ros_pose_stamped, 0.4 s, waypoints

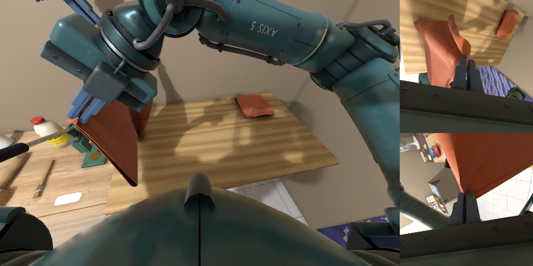R 273 190 1137, -16 77 -62, 13 -61 -78, 3. L 534 259 1211, 10 -48 -87, 18 -85 49, 4. Base. Head 0 49. Camera 107 0 1276, 66 0 -75, 0 -100 0
right_pose: {position: {x: 0.2732, y: 0.1898, z: 1.1368}, orientation: {x: -0.895, y: -0.094, z: 0.045, w: 0.434}}
right_gripper: {position: 0.0033}
left_pose: {position: {x: 0.5341, y: 0.2587, z: 1.2111}, orientation: {x: 0.961, y: 0.103, z: 0.026, w: 0.254}}
left_gripper: {position: 0.0039}
base: {forward: 0.0000, left: 0.0000, turn_left: 0.000}
head: {pan: -0.001, tilt: 0.850}

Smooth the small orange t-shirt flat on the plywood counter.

right_pose: {position: {x: 0.2781, y: 0.1598, z: 1.1168}, orientation: {x: -0.907, y: -0.094, z: 0.043, w: 0.408}}
right_gripper: {position: 0.0000}
left_pose: {position: {x: 0.5440, y: 0.2286, z: 1.1911}, orientation: {x: 0.962, y: 0.103, z: 0.027, w: 0.252}}
left_gripper: {position: 0.0060}
base: {forward: 0.0004, left: -0.0005, turn_left: 0.000}
head: {pan: -0.008, tilt: 0.852}
